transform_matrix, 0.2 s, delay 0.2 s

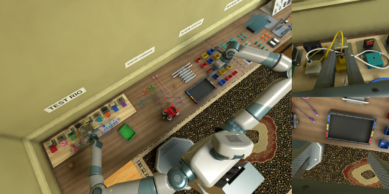R 438 -459 404, 0 0 -100, 0 -100 0, 128. L 756 552 95, 83 0 -55, 0 -100 0, 20. Base. Camera 245 324 1353, 32 -24 -92, -59 -81 0
right matrix: 1.000 0.002 -0.003 0.438 0.002 -1.000 0.000 -0.459 -0.003 0.000 -1.000 0.404; gripper: 0.128
left matrix: 0.553 0.004 0.833 0.756 0.002 -1.000 0.004 0.552 0.833 0.000 -0.553 0.095; gripper: 0.020
base: 0.000 0.000 0.000

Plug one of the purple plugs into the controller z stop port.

right matrix: 1.000 0.002 -0.004 0.438 0.002 -1.000 0.000 -0.459 -0.004 0.000 -1.000 0.403
left matrix: 0.641 0.017 0.767 0.716 0.070 -0.997 -0.036 0.496 0.764 0.077 -0.640 0.137; gripper: 0.023
